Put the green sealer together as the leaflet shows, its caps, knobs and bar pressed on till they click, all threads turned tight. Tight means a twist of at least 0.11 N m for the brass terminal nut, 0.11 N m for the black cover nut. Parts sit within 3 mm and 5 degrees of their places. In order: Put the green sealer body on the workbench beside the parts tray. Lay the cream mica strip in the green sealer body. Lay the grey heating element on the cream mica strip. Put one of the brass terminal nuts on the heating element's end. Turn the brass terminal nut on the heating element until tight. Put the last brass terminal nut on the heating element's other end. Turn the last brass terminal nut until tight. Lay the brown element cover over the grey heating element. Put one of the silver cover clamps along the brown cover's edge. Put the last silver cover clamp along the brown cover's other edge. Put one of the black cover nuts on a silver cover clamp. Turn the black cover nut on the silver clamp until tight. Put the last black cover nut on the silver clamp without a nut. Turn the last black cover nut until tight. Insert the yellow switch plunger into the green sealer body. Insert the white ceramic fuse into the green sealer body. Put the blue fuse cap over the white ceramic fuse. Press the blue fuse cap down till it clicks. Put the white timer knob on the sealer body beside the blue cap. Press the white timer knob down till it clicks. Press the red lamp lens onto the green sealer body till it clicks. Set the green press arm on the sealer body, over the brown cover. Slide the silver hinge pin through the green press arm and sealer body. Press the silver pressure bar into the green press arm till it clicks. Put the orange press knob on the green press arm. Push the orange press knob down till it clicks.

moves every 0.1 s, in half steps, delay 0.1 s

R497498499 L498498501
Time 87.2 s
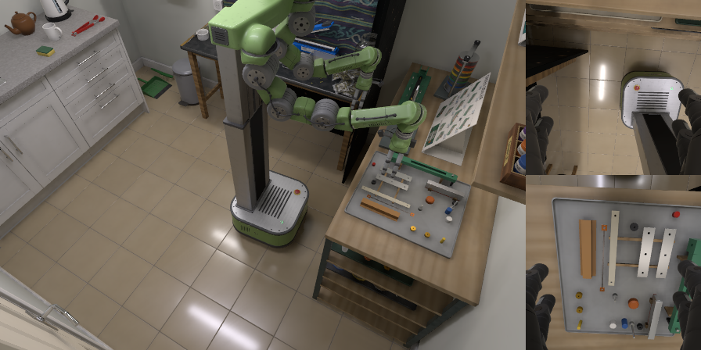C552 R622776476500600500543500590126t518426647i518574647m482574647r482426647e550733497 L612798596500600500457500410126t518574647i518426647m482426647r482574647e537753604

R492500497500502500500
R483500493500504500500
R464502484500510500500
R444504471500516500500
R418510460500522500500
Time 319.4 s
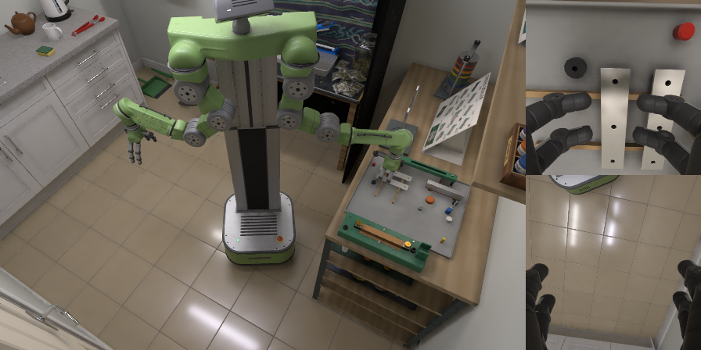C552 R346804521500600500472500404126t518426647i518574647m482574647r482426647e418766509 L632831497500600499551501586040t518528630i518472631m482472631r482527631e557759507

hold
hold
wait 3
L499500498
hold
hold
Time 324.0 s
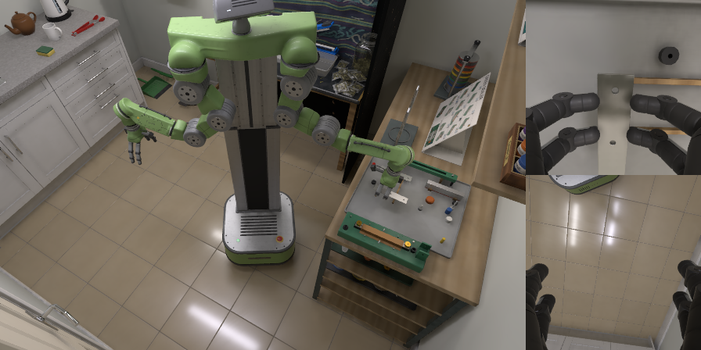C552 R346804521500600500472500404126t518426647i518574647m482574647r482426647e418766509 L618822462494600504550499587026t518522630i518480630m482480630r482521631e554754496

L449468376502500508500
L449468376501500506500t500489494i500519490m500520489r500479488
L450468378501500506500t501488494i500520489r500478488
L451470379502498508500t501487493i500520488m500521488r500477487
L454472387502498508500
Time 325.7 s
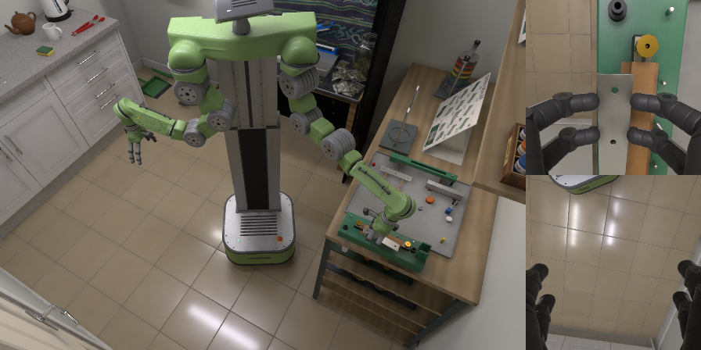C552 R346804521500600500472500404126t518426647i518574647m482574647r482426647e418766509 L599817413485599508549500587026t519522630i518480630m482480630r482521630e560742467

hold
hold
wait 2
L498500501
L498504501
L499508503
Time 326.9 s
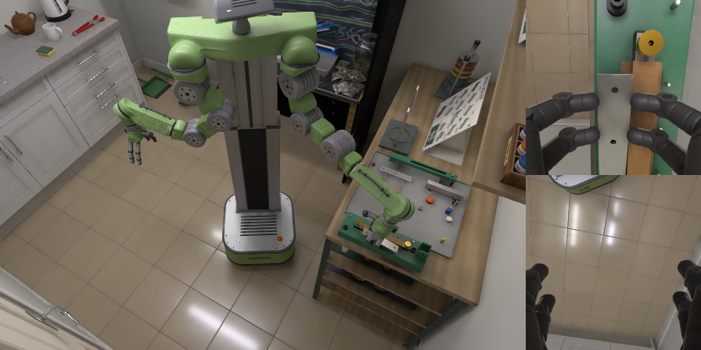C552 R346804521500600500472500404126t518426647i518574647m482574647r482426647e418766509 L599821413485599508549500587026t519522630i518480630m482480630r482521631e561744467

L497502504
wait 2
Lt500489494i501517490m501518490r501481490
Lt500496498i500506497m500507497r500493497
Lt500501500i500499500m500499500r500501500
hold
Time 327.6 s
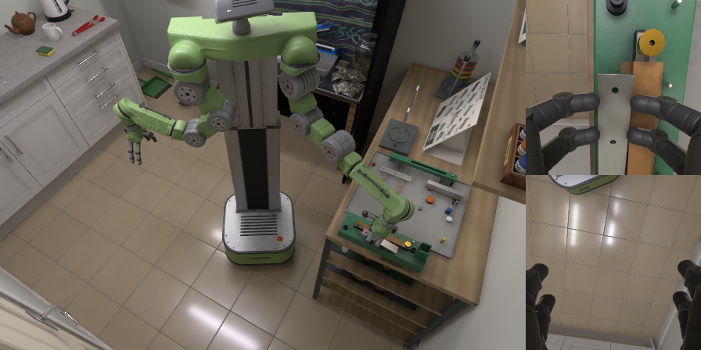C552 R346804521500600500472500404126t518426647i518574647m482574647r482426647e418766509 L599822413485599508549500587026t518522630i518480630m482480630r482521631e560744467

Lt500503500i500498500m500498500r500502500
Lt500505500i500495500m500495500r500505500
Lt500504500i500495500m500495500
hold
Li500498501
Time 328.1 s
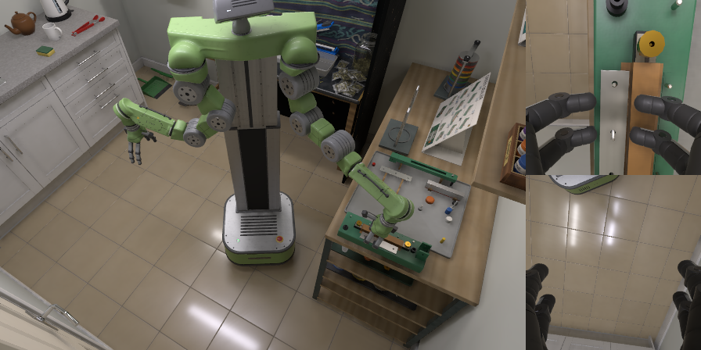C552 R346804521500600500472500404126t518426647i518574647m482574647r482426647e418766509 L599822413485599508549500587035t518527630i518475630m482475630r482526631e560744467

Lt501500501
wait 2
L501492502
L501484502i500499500m500499500
L503472505500498500500
L504466513500496500500t500502500i500498500m500498500r500502500
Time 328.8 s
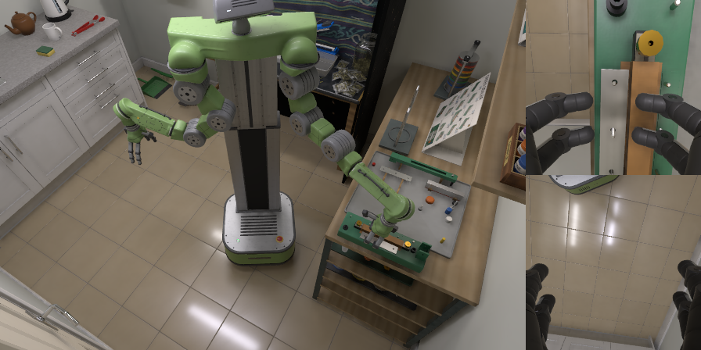C552 R346804521500600500472500404126t518426647i518574647m482574647r482426647e418766509 L599820413485599508549500587037t519527631i518474631m482474630r482526631e560743467

L511466528500488500500i500498500m500498500
L520474546500480500500i500498500m500498500r500503500
L535486568500468500500t500504500i500496500m500496500r500504500
L546496587501460502500t500502500i500498500m500498500r500502500
L554502603501452502500t500505503i500493505m500493505r500507505
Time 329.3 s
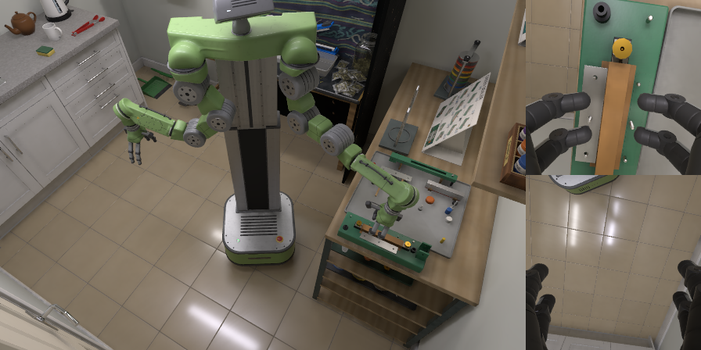C552 R346804521500600500472500404126t518426647i518574647m482574647r482426647e418766509 L606814427484599505529500596045t519531631i518470631m482470631r482530631e561742477

L558502610500448500500i500496503m500496503r500504503
L557504614500446500500t500506507i500492509m500492509r500508509
L558504616502446499500t500504506i500498502m500498502r500502502
L558506616503446501500t500505507i500494508m500494508r500506508
L559506614502446499500i500500501m500500501r500500501
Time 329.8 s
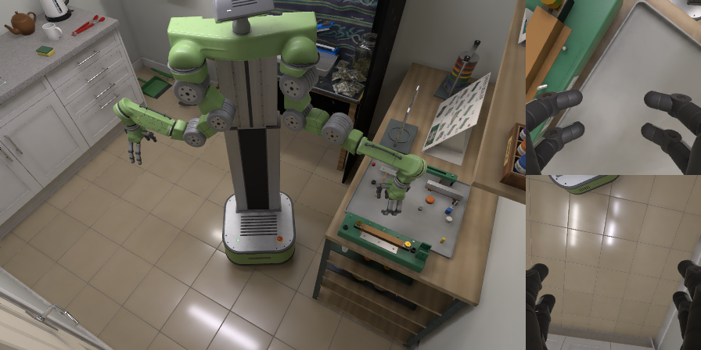C552 R346804521500600500472500404126t518426647i518574647m482574647r482426647e418766509 L619815453483599497486500599059t519537639i518463638m482463638r482537638e563742492

L559506614500448500500t500504505i500495507m500495507r500505507
L557506614500448500500i500497504
L557506614502446499500
L559506614502446499500t500501501
L558506610502448499500
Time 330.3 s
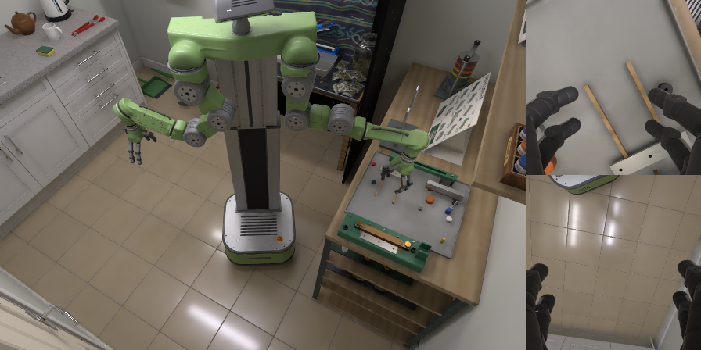C552 R346804521500600500472500404126t518426647i518574647m482574647r482426647e418766509 L635817482486598489441500581069t519542645i518457645m482457645r482543645e570742504

L551504602502452499500
L544504586502460499500
L536502569502468499500
L523502547501478497500
L513500527501486497500
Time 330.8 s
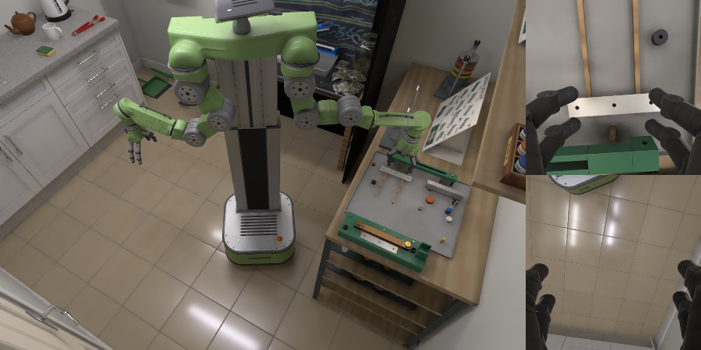C552 R347804521500600500472500404126t518426647i518574647m482574647r482426647e418766509 L647818506490598485415500553070t519543645i518457645m482457645r482543645e578740513

L505498511
hold
hold
hold
hold
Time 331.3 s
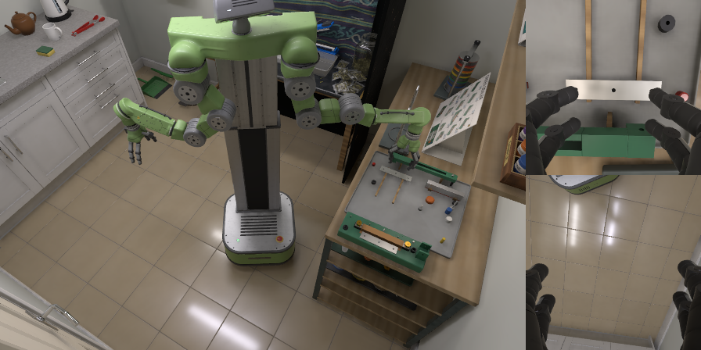C552 R346804521500600500472500404126t518426647i518574647m482574647r482426647e418766509 L648818507491599485414500550070t519543645i518457645m482457645r482543645e578740513

L497500499
L496500497
hold
hold
hold
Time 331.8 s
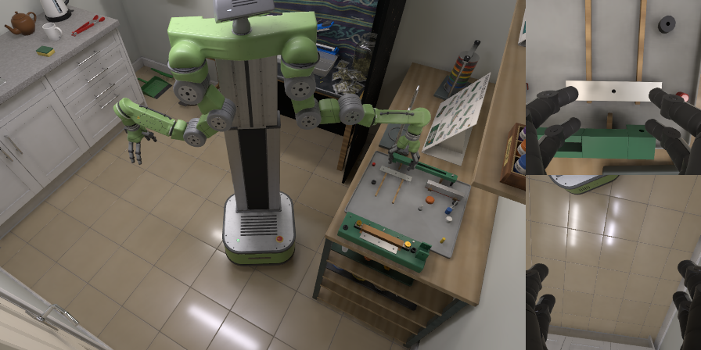C552 R346804521500600500472500404126t518426647i518574647m482574647r482426647e418766509 L648818507491599485414500550070t519543645i518457645m482457645r482543645e578741513

L497508499
L497518499
L498532501
L500540500500498500500
L498542501
L497536499
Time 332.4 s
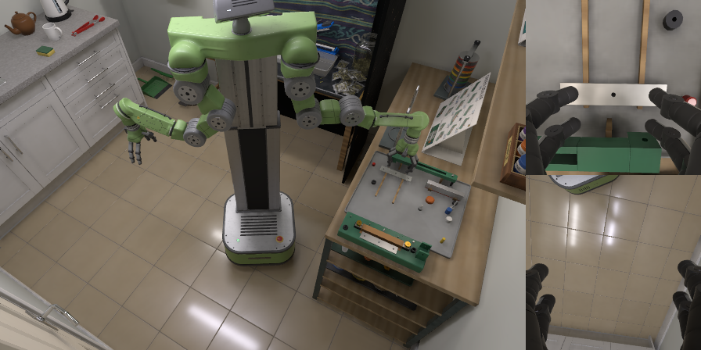C552 R346804521500600500472500404126t518426647i518574647m482574647r482426647e418766509 L648826507491598485413500550070t519543645i518457645m482457645r482543645e579744513

L497532499
L497528499
L497520499
L495512494
L490506485
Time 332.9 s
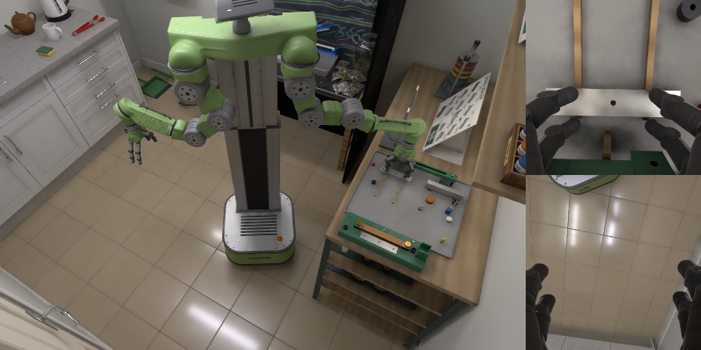C552 R346804521500600500472500404126t518426647i518574647m482574647r482426647e418766509 L647833507491598485413500550070t519543645i518457645m482457645r482543645e580747513

L484504477
L482502473
L482502471
L481502469r500499500
L481500469
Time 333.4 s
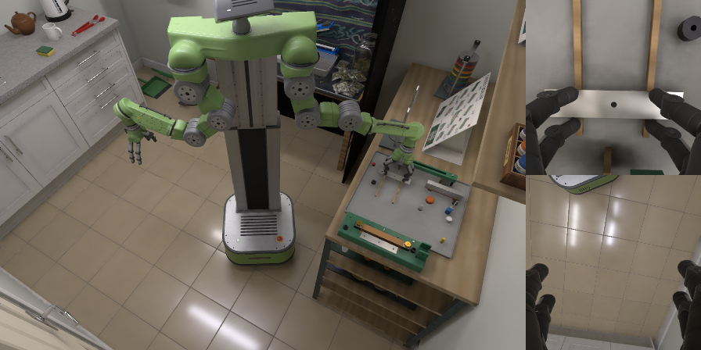C552 R346804521500600500472500404126t518426647i518574647m482574647r482426647e418766509 L644833501492599485413500550070t519543645i518457645m482457645r482544645e576748510

L480500472
L484498477
L488488484
L494476492r500499500
L496472495
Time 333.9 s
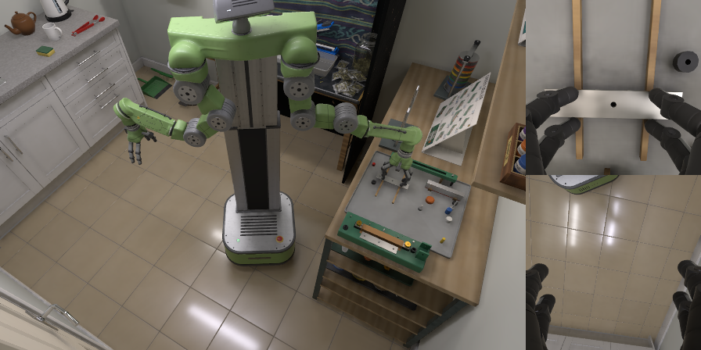C552 R346804521500600500472500404126t518426647i518574647m482574647r482426647e418766509 L641832495492599485413500550070t519543645i518457645m482457645r482543645e572747508

L496476497
L497486499
hold
hold
L500498500
